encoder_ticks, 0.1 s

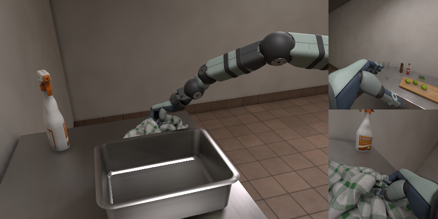R joints 111 50 -60 63 -27 12 72, 334 -816 931, 51 -11 -85, -12 -99 6, 0, tips 13 31 105, 19 44 106, 4 43 106, -11 39 102. L joints 146 57 42 125 5 17 -3, 526 99 1211, 30 -84 -45, -94 -17 -30, 81, tips 13 10 103, 18 -89 104, 3 -89 105, -11 -90 102. Torso joints 744. Camera 1036 -329 1414, -76 -48 -43, -51 86 -4
3315,2616,1362,2766,1746,2182,2867,0,13,31,105,19,44,106,4,43,106,-11,39,102,3706,2697,2526,3474,2107,2241,2014,81,13,10,103,18,-89,104,3,-89,105,-11,-90,102,744

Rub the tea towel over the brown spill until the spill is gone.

3305,2632,1372,2739,1746,2168,2870,0,17,65,86,15,22,95,4,32,99,-11,39,102,3706,2695,2527,3473,2108,2242,2016,81,13,10,103,18,-89,104,3,-89,105,-11,-90,102,744
